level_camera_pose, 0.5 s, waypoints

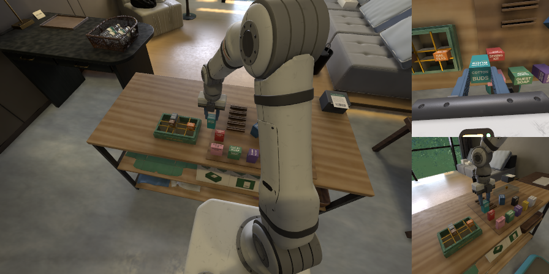R 27 595 528, 1 100 0, 98 -1 -21, 36. Base. Camera 770, 0 82 57, 100 0 0
R507649382501600500598499479036 B500500500

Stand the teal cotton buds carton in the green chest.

R479652382500600501598500480034
